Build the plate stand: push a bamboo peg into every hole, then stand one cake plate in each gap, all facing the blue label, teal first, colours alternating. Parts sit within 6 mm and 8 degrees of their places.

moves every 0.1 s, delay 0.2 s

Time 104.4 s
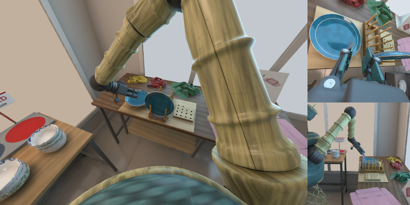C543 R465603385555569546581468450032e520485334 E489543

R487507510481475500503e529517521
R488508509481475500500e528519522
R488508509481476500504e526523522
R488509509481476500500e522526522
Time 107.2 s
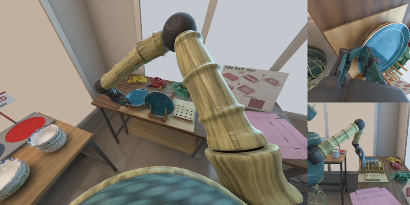C543 R447630393540586533566448554023e521513355 E489543

R501504501499500500490
R501504500499500501490
R501505500499500501491
R502505501499501500492
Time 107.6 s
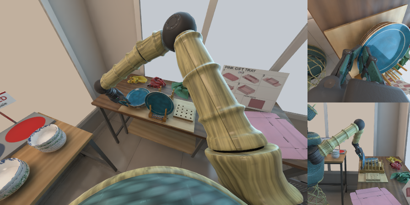C543 R447630393540586533566449555015e521513355 E489543

R501505501499501500494
hold
hold
hold
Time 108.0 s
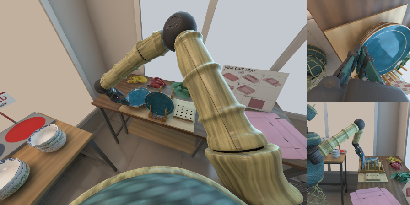C543 R447630393539586533566449555003e522513355 E489543

hold
hold
hold
hold
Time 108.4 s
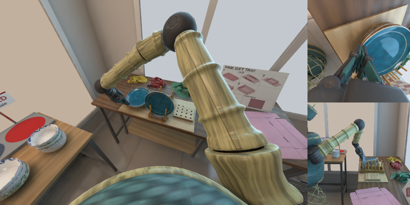C543 R447630393539586532566449555000e522513355 E489543

hold
hold
hold
hold
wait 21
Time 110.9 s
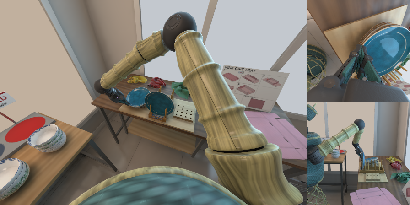C543 R447630394539586532566449555000e522513355 E489543

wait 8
R501502499
R501499499
R500497499501500499500
R499496498502500498500
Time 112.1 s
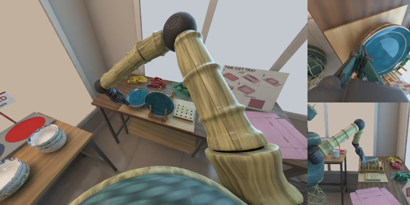C543 R447630394539586532566449555000e522513355 E489543

R498496497502501497500
R497497497503501497500e492499497
R497498497503500497495
R498498497502500497500
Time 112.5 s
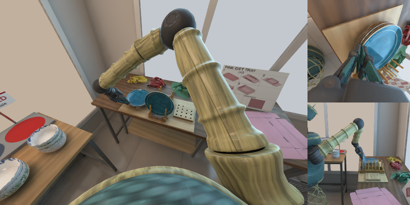C543 R448628393542584535564445554004e519511353 E489543

hold
hold
hold
R492485493500500500520
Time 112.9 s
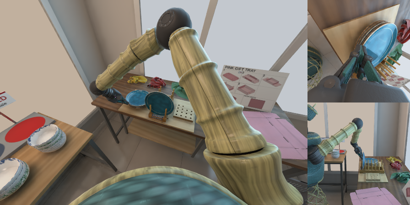C543 R447627392546581537562441552000e516511352 E489543

R485472488499500501529
R494475493496500506500e518490500
R509488505492500511525e542501513
R517495512489500513500
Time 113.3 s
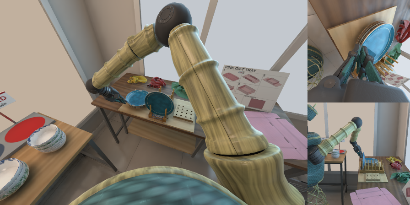C543 R443621390545581537562442552015e515507350 E489543

R516498512488501514505
R512506508490501512500
R509513506493500509500
R506511504
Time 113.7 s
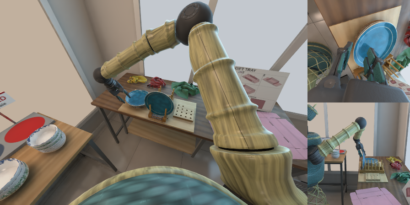C543 R448617393529593524572462559044e535508355 E489543

R502504501499500501500
hold
hold
hold
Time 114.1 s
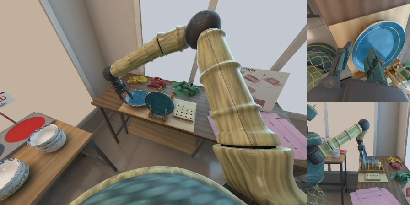C543 R451621394521596518574472561044e543512358 E489543

hold
hold
R500500500
hold
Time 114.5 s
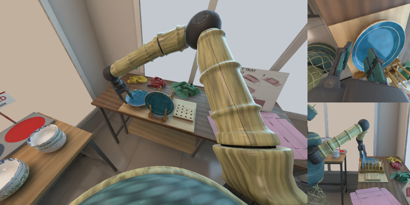C543 R451621394521596518574472561044e543512358 E489543

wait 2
R502514500e501510506
R503528500499500500500e500517509
R503527501e498514506
R500516500501500499496e495507502
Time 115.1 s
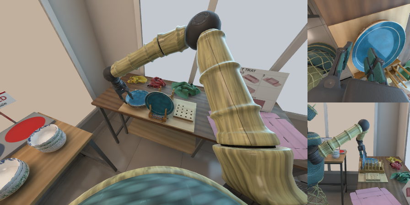C543 R451623395521596518574472561044e543514360 E489543

R497506497504500496500
R495503495507500492492
R493504494509500489500
R493504493509500489495
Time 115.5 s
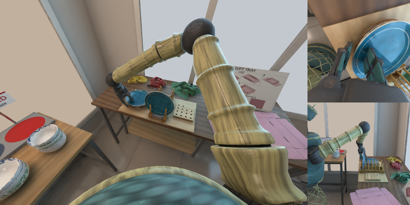C543 R451630395524595520573469560041e539517361 E489543

R495503495507500493500
R497502497503500497466
hold
hold
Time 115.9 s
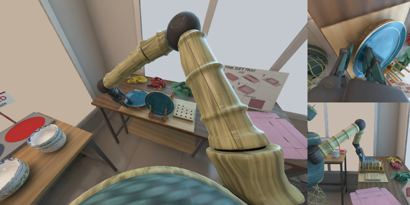C543 R450631393538587532567450555034e524513356 E489543

hold
R497505497499501502500
R497502497e505504504
R497499497
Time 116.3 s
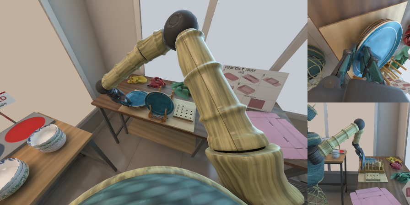C543 R450630393541585534565447555022e522512355 E489543

R497497497499500502500
R498496497500500500500
R498496498501500499500
R497497498501500498500
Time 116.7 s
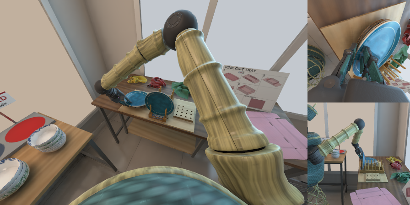C543 R449629393541584534565446554020e522512354 E489543

R497497498501500498500
R497497497502500498500
R497497497502500497500
R497498497502500497500
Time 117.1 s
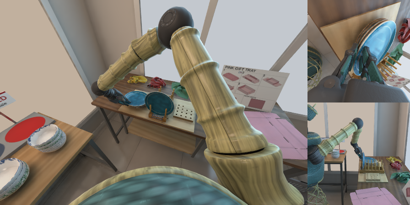C543 R449627392546580538562441551015e517510352 E489543

R496498498503500497500e490500496
R496498497503500496500e489501496
R496498497503500496500
R496498496503500496500
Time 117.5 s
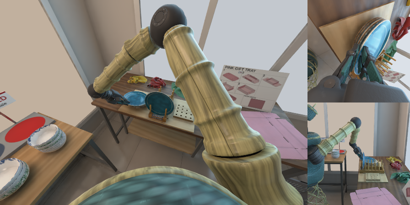C543 R447626391551574543557433547010e510509349 E489543

R496497496504500495500
R495496496506500493500
R494494495508500491500e475502488
R494492495509500490500e478507492
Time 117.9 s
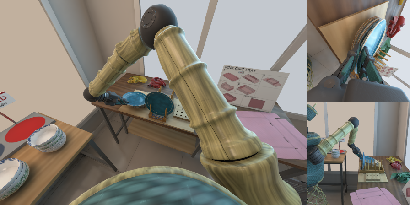C543 R446625390558566547551425542007e502509345 E489543

R497494498506500493500e487506496
R499497499e494503498
Re497501499
R500499499501500498500
